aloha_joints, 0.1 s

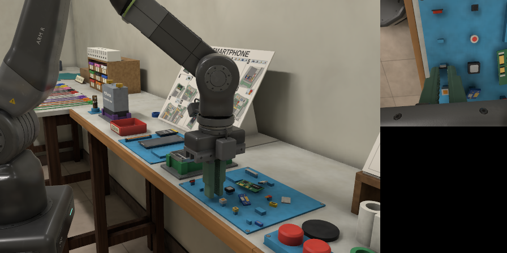R joints 9 33 97 0 51 -122, 482 -129 21, 0 0 -100, 92 39 0, 11. Torso joints 345. Camera 340 -779 333, 14 95 -27, 99 -14 0
[0.150, 0.567, 1.688, 0.001, 0.889, -2.124, 0.10, 0.345]

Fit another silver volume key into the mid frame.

[0.150, 0.567, 1.686, 0.001, 0.891, -2.124, 0.08, 0.345]
